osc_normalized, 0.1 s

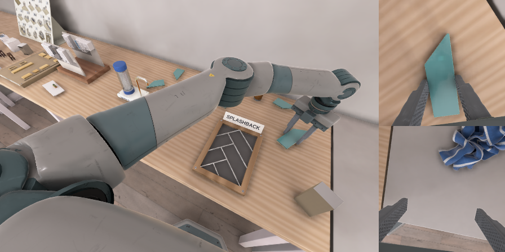R 446 -581 270, 0 0 -100, 0 -100 0, 128. L 646 -208 19, 0 0 -100, -55 -83 0, 50. Base. Head 24 52. Camera 124 26 577, 56 25 -79, 41 -91 0

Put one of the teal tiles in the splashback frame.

[0.000, 0.000, 0.000, 0.000, 0.000, 0.000, -1.00, -0.040, 0.039, 0.105, 0.001, 0.001, -0.101, 0.37, 0.000, 0.000, 0.000, 0.000, 0.000]
